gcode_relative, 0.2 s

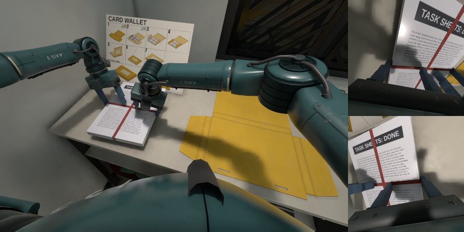R 486 174 58, 23 25 -94, -4 -96 -27, 75. L 507 317 60, -19 -26 -95, -3 -96 27, 75. Base. Head 9 49. Camera 107 12 485, 64 10 -76, 15 -99 0

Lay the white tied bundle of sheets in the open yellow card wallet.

T1 G91 G1 X2.2 Y-19.7 Z1.5 A-0.3 B0.1 C7.2 S69.5
T2 G91 G1 X-12.7 Y-18.6 Z0.8 A-0.3 B0.1 C7.3 S70.1
